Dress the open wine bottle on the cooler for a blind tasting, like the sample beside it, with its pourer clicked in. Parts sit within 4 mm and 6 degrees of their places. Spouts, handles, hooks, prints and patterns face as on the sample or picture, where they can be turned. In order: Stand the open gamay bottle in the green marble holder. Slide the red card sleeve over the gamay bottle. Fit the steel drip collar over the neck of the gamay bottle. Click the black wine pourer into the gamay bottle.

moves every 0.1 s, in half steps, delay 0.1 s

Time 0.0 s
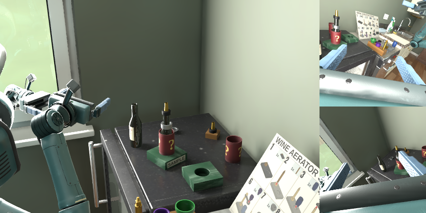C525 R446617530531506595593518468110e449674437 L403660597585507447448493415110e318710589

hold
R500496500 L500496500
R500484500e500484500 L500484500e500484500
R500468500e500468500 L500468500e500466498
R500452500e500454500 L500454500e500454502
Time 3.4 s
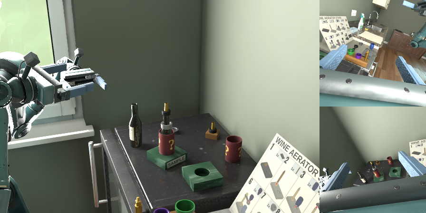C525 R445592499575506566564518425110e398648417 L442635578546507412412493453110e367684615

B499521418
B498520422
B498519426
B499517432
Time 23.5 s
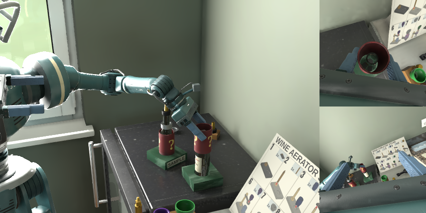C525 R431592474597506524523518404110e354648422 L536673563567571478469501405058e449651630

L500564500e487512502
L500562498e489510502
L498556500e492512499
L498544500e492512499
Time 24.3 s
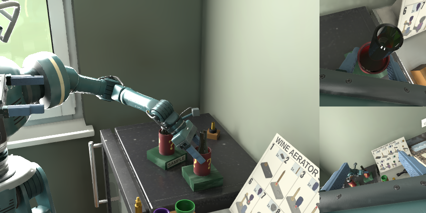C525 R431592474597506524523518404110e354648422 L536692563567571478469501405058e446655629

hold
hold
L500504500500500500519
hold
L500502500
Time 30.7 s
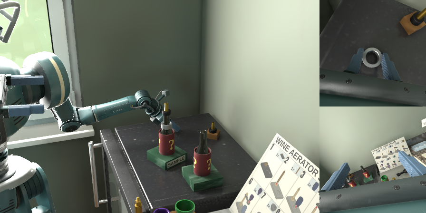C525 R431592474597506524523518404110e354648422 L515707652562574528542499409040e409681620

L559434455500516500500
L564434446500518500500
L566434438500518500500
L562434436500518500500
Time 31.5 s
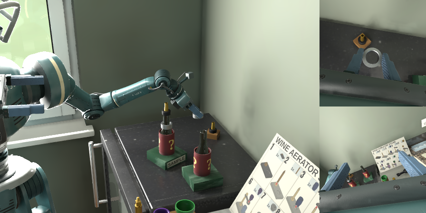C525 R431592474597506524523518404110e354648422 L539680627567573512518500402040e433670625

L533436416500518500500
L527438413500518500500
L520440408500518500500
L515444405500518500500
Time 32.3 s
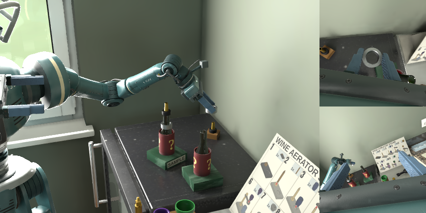C525 R431592474597506524523518404110e354648422 L544658588568573494491500400040e452657624

L469494399500518500500
L466506407500518500500
L468514427500514500500
L474516449498510500500
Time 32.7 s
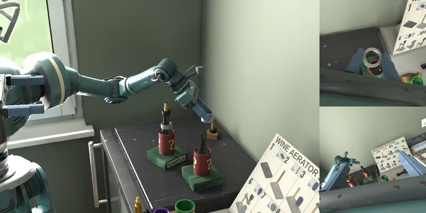C525 R431592474597506524523518404110e354648422 L537658569567573487480501402040e455655623

L483514469498506502500
L491510484500504502500
L497504493
L498502498
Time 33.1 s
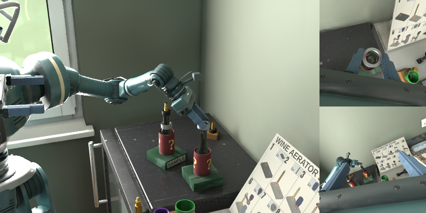C525 R431592474597506524523518404110e354648422 L535660564566574484477500403040e455655623

hold
hold
L500512500
L500524500
L500530500
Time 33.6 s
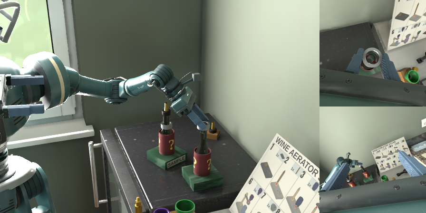C525 R431592474597506524523518404110e354648422 L535662564566574484477500403040e454656623

L502530500500500498500
L500540500
L500546500
L500546500
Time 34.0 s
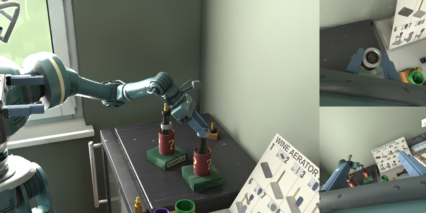C525 R431592474597506524523518404110e354648422 L535670564566573485477500403040e451660623

L500542500
L500534500
L500522502
L500510500
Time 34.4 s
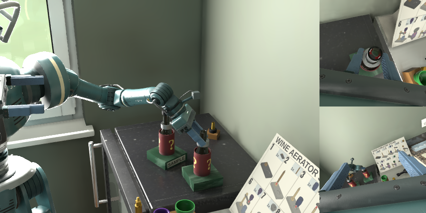C525 R431592474597506524523518404110e354648422 L535677564566573485477500403040e448663623

hold
hold
hold
L500504500500500502520
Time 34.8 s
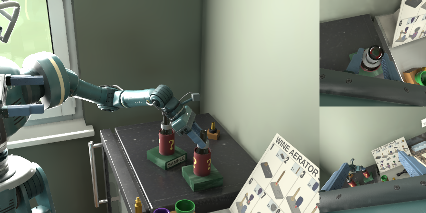C525 R431592474597506524523518404110e354648422 L535678564567573484477500403040e448663623

hold
hold
hold
hold
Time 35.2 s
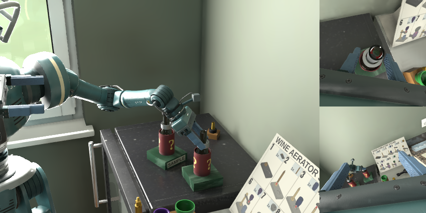C525 R431592474597506524523518404110e354648422 L535679564566573484477500403060e448663623

hold
L493492503
L481478505
L474460512
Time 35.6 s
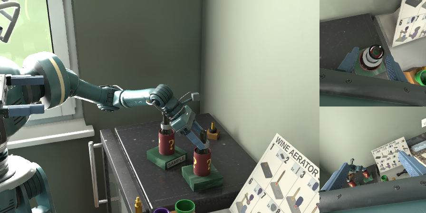C525 R431592474597506524523518404110e354648422 L534677564566573484477500403060e447663623

L472442520500498500497
L480426531
L490416545500498498500
L501418563
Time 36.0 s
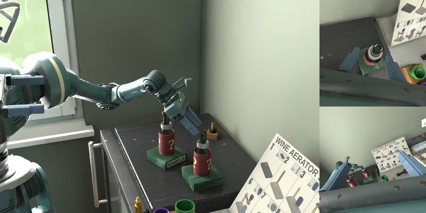C525 R431592474597506524523518404110e354648422 L529662571567573485478500402057e447661625

L511428577500498500500
L521448589500496500500
L526472598
L525500602
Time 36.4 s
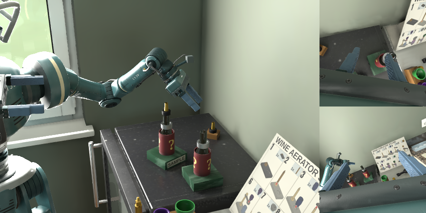C525 R431592474597506524523518404110e354648422 L533651588567573486480500402057e446660626

L525522604500498498500
L524542598500496498500
L523556591
L520564585500496498500
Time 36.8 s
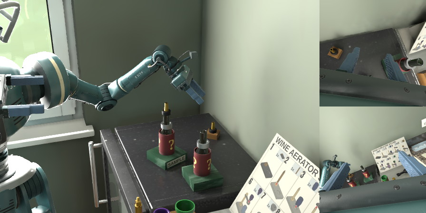C525 R431592474597506524523518404110e354648422 L538658609568572487481500402057e441664626

L516570582
L515576578
L516578574500496498500
L514582571
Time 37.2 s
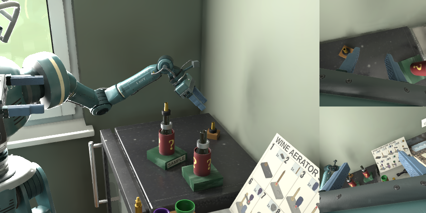C525 R431592474597506524523518404110e354648422 L541674625569571488483500401057e436668626

L512584569
L511582565500498500500
L510580561500496498500
L509568552
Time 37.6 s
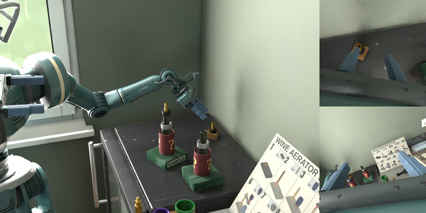C525 R431592474597506524523518404110e354648422 L544691639570571489485500401057e435670625

L506550536
L504528521
hold
hold
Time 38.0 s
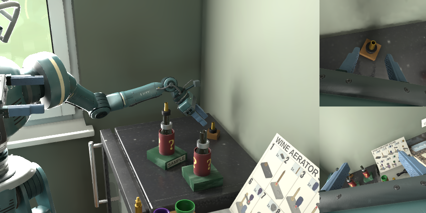C525 R431592474597506524523518404110e354648422 L544698645570571490485500401057e436670624

hold
hold
L512514500500500500495
L525526498500500500490
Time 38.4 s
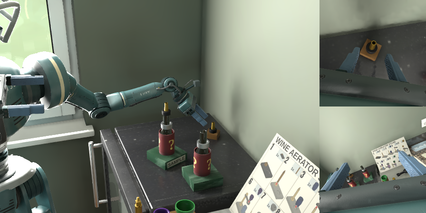C525 R431592474597506524523518404110e354648422 L545699645570571490485500401053e437670624

L533532498
L533532496
L529530497
L523524496
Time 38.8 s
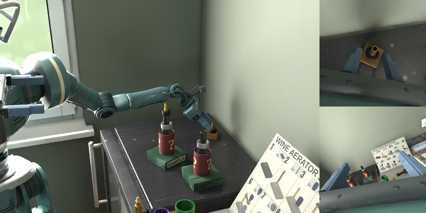C525 R431592474597506524523518404110e354648422 L552706644570571490485500401047e444668621

L514516498
hold
L500500500
L498500500500500500473
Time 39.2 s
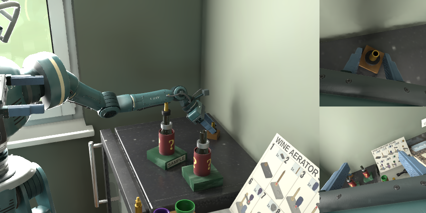C525 R431592474597506524523518404110e354648422 L554708644570571490485500401047e446668620

hold
hold
hold
hold
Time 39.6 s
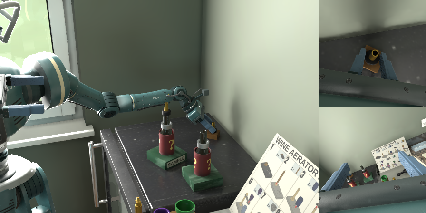C525 R431592474597506524523518404110e354648422 L554708644570571490485500401031e446668620

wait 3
L500486498
L500470498
L501454496
L498446487e493498507
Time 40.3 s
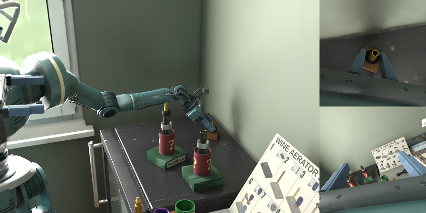C525 R431592474597506524523518404110e354648422 L554704644570571490485500401031e445667622

L494436464e487506504
L488432443
L484430426
L484434418
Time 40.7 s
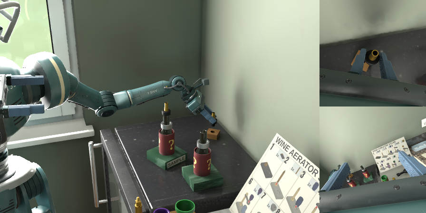C525 R431592474597506524523518404110e354648422 L552690635570571490486501401031e441668623

L483438414
L483440414
L483440412
L483440410
